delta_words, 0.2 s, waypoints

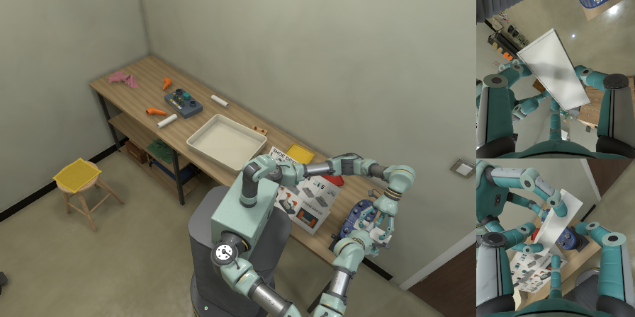R 558 1052 542, 63 55 54, -29 82 -49, 72, tips 0 -44 147, 38 22 147, -38 22 147. L 594 1059 576, -29 83 -47, 64 53 56, 73, tips 0 40 146, 40 -24 147, -41 -24 147. Base. Camera 1429, 4 75 66, 100 -5 0

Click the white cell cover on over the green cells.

R right 4 down 6 away 3 tipaway 2 ccw 1 tipright 2 close 1t500500500i500500500m500500500 L right 0 close 14t500493499i495506499m505505500 B500500500
